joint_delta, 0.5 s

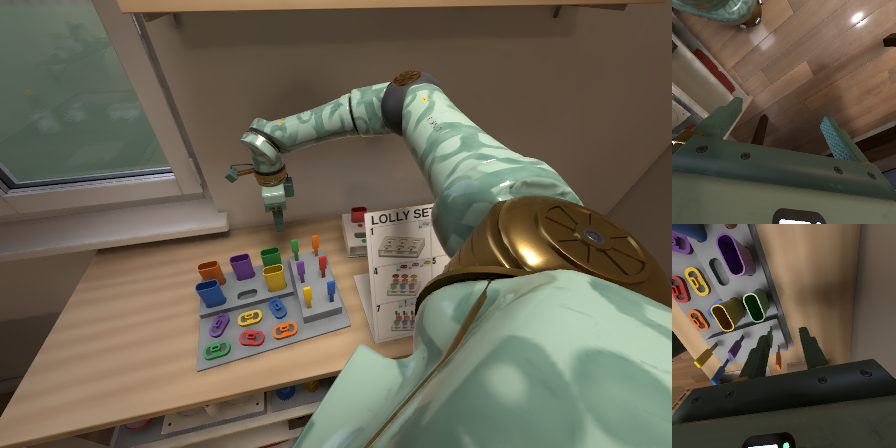R joints 104 54 -119 82 -105 82 -48, 514 -395 962, 0 0 -100, 75 -66 0, 42. L joints 10 71 -38 105 83 -78 51, 323 430 799, 0 0 -100, 0 100 0, 110. Torso joints 374. Base. Head -54 43. Camera 102 -68 1416, 43 -60 -68, -81 -58 0

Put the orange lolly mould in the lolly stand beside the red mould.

R449315543394519502543500 L500500500500500501499500 B500500500 E500500
